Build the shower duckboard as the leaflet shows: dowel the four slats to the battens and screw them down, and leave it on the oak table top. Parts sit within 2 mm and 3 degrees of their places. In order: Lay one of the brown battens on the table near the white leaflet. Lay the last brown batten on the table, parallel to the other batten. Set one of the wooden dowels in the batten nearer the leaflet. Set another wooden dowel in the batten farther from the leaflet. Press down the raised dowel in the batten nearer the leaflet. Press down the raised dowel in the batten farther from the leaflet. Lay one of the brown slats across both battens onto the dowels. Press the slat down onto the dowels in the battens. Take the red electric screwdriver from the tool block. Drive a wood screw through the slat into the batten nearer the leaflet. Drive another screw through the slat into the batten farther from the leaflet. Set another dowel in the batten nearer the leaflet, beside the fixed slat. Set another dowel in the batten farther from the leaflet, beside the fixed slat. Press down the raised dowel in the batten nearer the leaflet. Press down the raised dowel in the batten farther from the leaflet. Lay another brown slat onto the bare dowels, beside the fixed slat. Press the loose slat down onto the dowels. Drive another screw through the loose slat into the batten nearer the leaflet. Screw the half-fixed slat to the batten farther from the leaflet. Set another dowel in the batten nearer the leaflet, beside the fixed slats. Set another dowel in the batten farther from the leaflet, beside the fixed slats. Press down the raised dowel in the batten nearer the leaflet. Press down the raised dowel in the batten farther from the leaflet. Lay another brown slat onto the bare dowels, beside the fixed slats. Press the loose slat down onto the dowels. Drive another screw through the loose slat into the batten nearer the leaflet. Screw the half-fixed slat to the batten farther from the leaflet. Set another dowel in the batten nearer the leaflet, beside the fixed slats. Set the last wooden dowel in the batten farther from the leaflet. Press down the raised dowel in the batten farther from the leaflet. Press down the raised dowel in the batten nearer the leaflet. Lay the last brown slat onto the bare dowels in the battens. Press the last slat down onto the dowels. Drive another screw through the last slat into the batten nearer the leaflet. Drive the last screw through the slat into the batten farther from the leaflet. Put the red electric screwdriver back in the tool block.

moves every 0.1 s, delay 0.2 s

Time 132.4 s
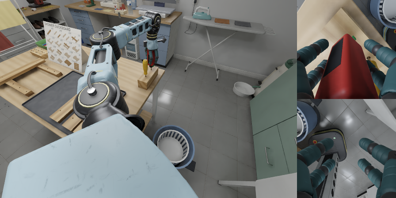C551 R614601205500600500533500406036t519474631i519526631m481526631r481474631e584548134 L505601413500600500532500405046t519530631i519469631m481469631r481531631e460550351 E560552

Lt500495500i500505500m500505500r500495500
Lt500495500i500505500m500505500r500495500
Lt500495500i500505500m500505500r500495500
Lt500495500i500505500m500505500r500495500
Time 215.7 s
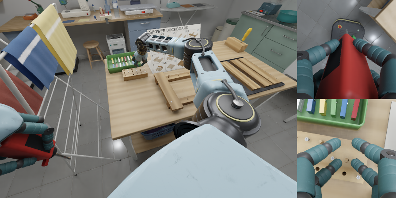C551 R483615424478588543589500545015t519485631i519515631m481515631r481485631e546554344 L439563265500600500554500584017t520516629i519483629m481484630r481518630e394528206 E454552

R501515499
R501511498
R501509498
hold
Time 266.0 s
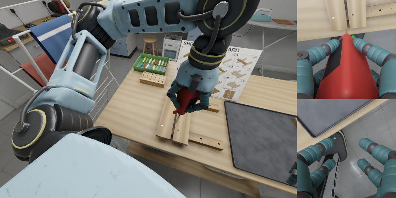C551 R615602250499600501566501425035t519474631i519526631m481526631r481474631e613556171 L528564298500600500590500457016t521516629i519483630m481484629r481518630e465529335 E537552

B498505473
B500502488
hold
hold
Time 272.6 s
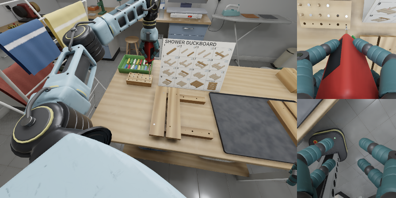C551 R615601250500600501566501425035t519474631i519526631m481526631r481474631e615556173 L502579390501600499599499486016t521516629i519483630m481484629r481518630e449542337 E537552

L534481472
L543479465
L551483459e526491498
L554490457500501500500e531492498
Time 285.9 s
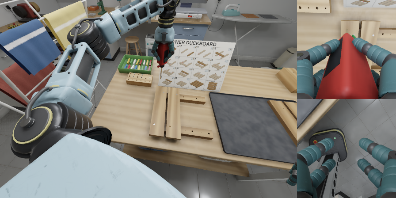C551 R615601250499600501566501425035t519474631i519526631m481526631r481474631e614556173 L515573376501600499599499486015t521515629i519484630m481485629r481518630e454540337 E537552

L437509536
L440518534
L444524532
L452526528500500501500
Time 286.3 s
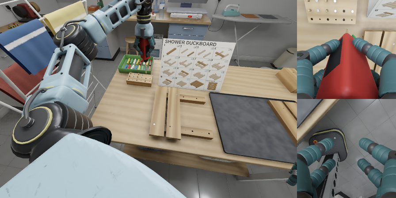C551 R615601250500600501566501425035t519474631i519526631m481526631r481474631e615556173 L491576391501600499599499486015t521515629i519484630m481485629r481518630e442542336 E537552

L460523523
L470517517
L479512511
L489506505m500543466
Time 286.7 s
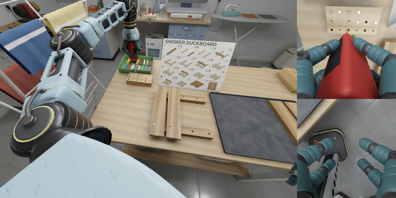C551 R615601250500600501566501425035t519474631i519526631m481526631r481474631e615556173 L476584400501600498599499485015t521515629i519484630m481485629r481518630e439545335 E537552

L495502501
hold
hold
hold
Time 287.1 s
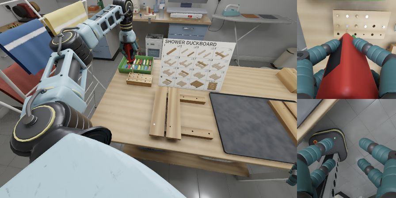C551 R615601250500600501566501425035t519474631i519526631m481526631r481474631e615556173 L473586402500600498599499485015t521515629i519484630m481485629r481518630e438546335 E537552

hold
L500498498
L501498497
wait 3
L501503500
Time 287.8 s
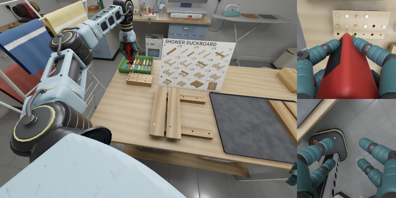C551 R615601250500600501566501425035t519474631i519526631m481526631r481474631e615556173 L473586402500600498599500485015t521515629i519484630m481485629r481518630e438546335 E537552

L501507501
L501509501
L501507500
L500506499
L500505498
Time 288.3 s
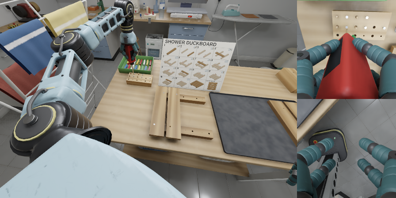C551 R615601250500600501566501425035t519474631i519526631m481526631r481474631e615556173 L473589402500600498599500486015t521515629i519484630m481485629r481518630e439547336 E537552

L500505498e501499500
L500504499
L499504499
hold
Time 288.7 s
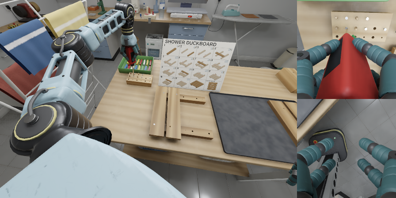C551 R615601250500600501566501425035t519474631i519526631m481526631r481474631e615556174 L474591403500600499599500485015t521515629i519484630m481485629r481518630e439547336 E537552

hold
hold
hold
L500501499
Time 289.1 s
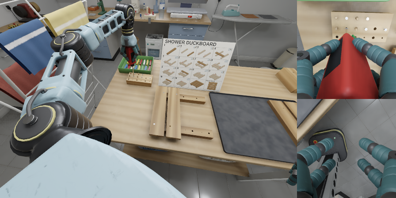C551 R615601250500600501566501425035t519474631i519526631m481526631r481474631e615556174 L473591403500600499599500486015t521515629i519484630m481485629r481518630e438546336 E537552

L500495499
L499488499
L499482499
L499478498
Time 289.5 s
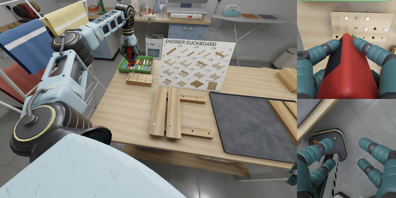C551 R615601250500600501566501425035t519474631i519526631m481526631r481474631e615556173 L474591403500600499599500486015t521515629i519484630m481485629r481518630e439546336 E537552

L500476497
L500476497
L500479498
L500482499
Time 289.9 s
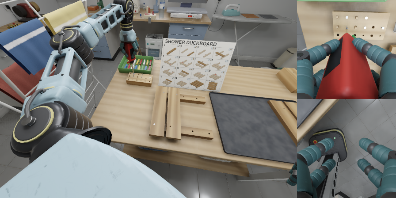C551 R615601250500600501566501425035t519474631i519526631m481526631r481474631e615556173 L473584403500600499599500485015t521515629i519484630m481485629r481518630e440543336 E537552

hold
L500493498
hold
hold
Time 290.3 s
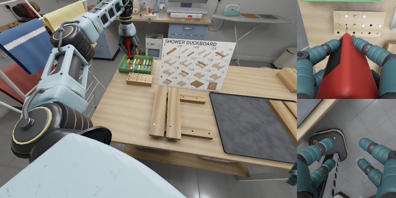C551 R615601250500600500566501425035t519474631i519526631m481526631r481474631e615556173 L473579403500600498599500486015t521515629i519484630m481485629r481518630e441542336 E537552

hold
L506492486
L514485472
L523477456
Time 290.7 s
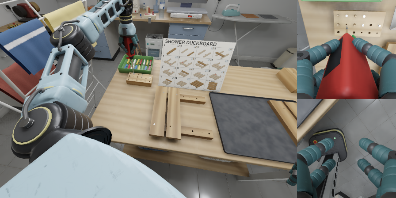C551 R615601250500600501566501425035t519474631i519526631m481526631r481474631e615556173 L474578402500600498599500486015t521515629i519484630m481485629r481518630e441541336 E537552

L529472445
L533470439
L535472436
L535479434
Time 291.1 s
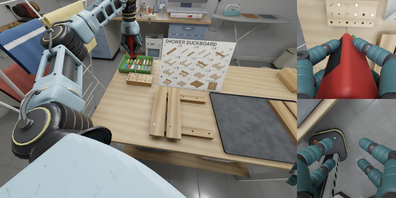C551 R615601250500600500566501425035t519474631i519526631m481526631r481474631e615556173 L480572390500600499599500485015t521515629i519484630m481485629r481518630e435541334 E537552

L536485432e500494499
L536491431e504492500
L537495430
L537498430
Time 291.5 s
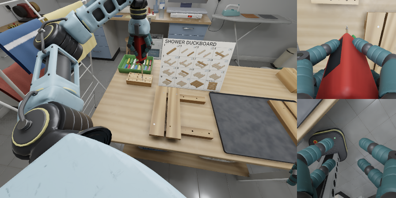C551 R615601250500600500566501425035t519474631i519526631m481526631r481474631e615556173 L495564365500600500599500486015t521515629i519484630m481485629r481518630e432539333 E537552

L537501430e520489504
L536506431e522485503
L536512432499499500500
L535518433
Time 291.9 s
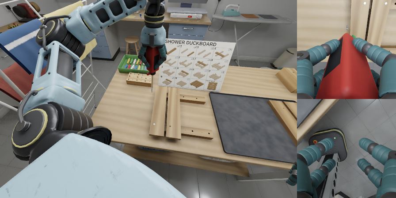C551 R615601250500600500566501425035t519474631i519526631m481526631r481474631e615556174 L506564345500600500599500486015t521515629i519484630m481485629r481518630e436537334 E537552

L533522436
L529522443
L525519451
L518514463
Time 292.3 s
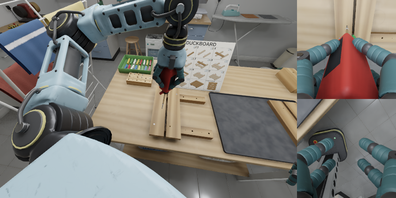C551 R615602250500600501566501425035t519474631i519526631m481526631r481474631e614556174 L521571319499600500599501486015t521515629i519484630m481485629r481518630e450533336 E537552

L512509474
L506504485
hold
hold
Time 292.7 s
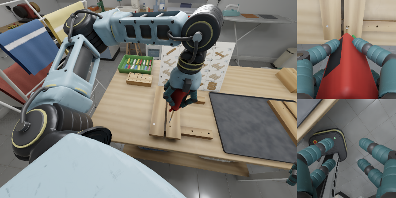C551 R615602250500600501566501425035t519474631i519526631m481526631r481474631e614556174 L527576307499600499599501486015t521515629i519484630m481485629r481518630e458533336 E537552

hold
hold
hold
L498499500
hold
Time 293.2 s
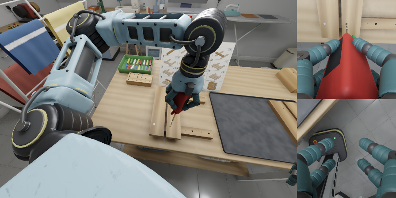C551 R615602250499600501566501425035t519474631i519526631m481526631r481474631e614556174 L528577306500600499599500486015t521515629i519484630m481485629r481518630e458533336 E537552

hold
L498499500
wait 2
L498502500500501500500
L498506501
L498508501
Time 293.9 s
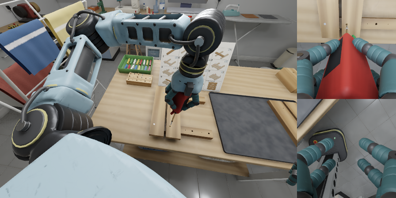C551 R615602250499600501566501425035t519474631i519526631m481526631r481474631e614556174 L527577307500600499599500486015t521515629i519484630m481485629r481518630e458533336 E537552

L498507501
hold
hold
hold
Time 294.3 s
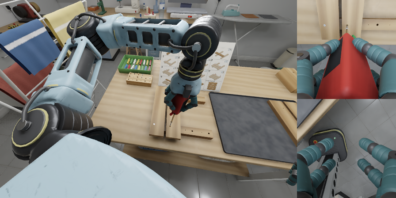C551 R615602250499600501566501425035t519474631i519526631m481526631r481474631e614556173 L527580307500600499599500486015t521515629i519484630m481485629r481518630e457535337 E537552

L499501498
L499503498
L499505498e500500500
L498505499e499500500
L498503500e499500500
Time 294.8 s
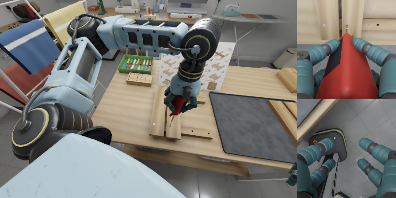C551 R615602250499600501566501425035t519474631i519526631m481526631r481474631e614556174 L527581307500600499599500486015t521515629i519484630m481485629r481518630e457535337 E537552

Le499500500
hold
L499499499
hold
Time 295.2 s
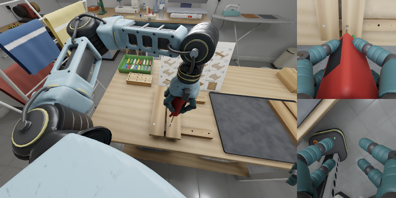C551 R615601250499600501566501425035t519474631i519526631m481526631r481474631e614556174 L527582307500600499599500486015t521515629i519484630m481485629r481518630e457535337 E537552

L499500499
L499503500
L498508500
L498510500
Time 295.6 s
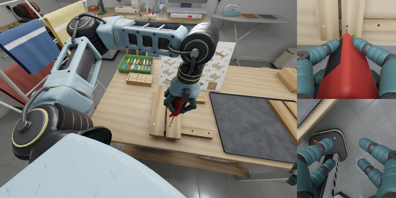C551 R615601250499600501566501425035t519474631i519526631m481526631r481474631e614556174 L527583307500600499599500486015t521515629i519484630m481485629r481518630e457535337 E537552

L498510500
L499508500
L499507499
L499508499
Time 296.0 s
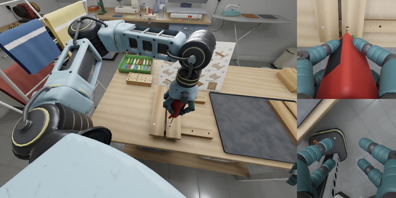C551 R615601250499600501566501425035t519474631i519526631m481526631r481474631e614556174 L527586307500600499599500486015t521515629i519484630m481485629r481518630e457536337 E537552

L498510500
L498511501
L498512501
hold
